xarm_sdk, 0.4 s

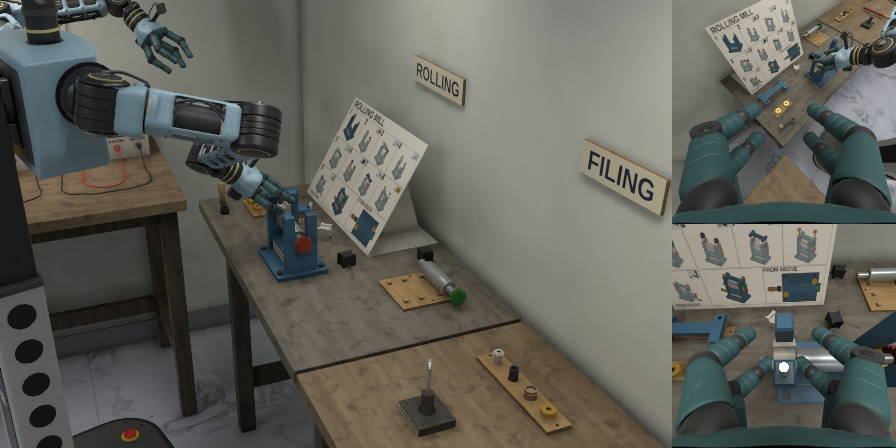R 504 -110 937, 76 -19 -62, -25 -97 -2, 58, tips 19 -37 131, 19 37 131, -19 19 130, -19 -18 130. L 461 311 1189, 38 -66 -64, -87 -50 0, 47, tips 19 32 131, 19 -31 131, -19 -31 131, -19 31 131. Base. Camera -363 -1548 1681, 52 73 -44, 81 -58 0
right.set_servo_cartesian([503.9, -110.4, 937.0, -178.5, -51.9, -15.7])
right.set_gripper_position(438)
right.move_thumb(18.6, -36.8, 131.2)
right.move_index(18.6, 36.9, 131.0)
right.move_middle(-18.6, 19.1, 130.3)
right.move_ring(-18.6, -18.3, 130.1)
left.set_servo_cartesian([461.5, 310.6, 1189.3, 179.9, -50.0, -59.9])
left.set_gripper_position(356)
left.move_thumb(18.6, 31.6, 131.3)
left.move_index(18.6, -31.4, 131.4)
left.move_middle(-18.6, -31.1, 131.1)
left.move_ring(-18.6, 30.8, 131.1)
base.move(0.0, 0.0, 0.0)

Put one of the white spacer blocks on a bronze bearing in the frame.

right.set_servo_cartesian([502.8, -108.9, 937.4, -178.6, -51.9, -15.6])
right.set_gripper_position(444)
right.move_thumb(18.6, -37.5, 131.2)
right.move_index(18.6, 37.2, 131.0)
right.move_middle(-18.6, 20.3, 130.4)
right.move_ring(-18.6, -19.3, 130.1)
left.set_servo_cartesian([461.5, 310.9, 1189.2, 179.8, -50.0, -59.9])
left.set_gripper_position(355)
left.move_thumb(18.6, 32.1, 131.3)
left.move_index(18.6, -31.7, 131.3)
left.move_middle(-18.6, -31.5, 130.8)
left.move_ring(-18.6, 31.9, 130.8)
base.move(0.0, 0.2, 0.0)
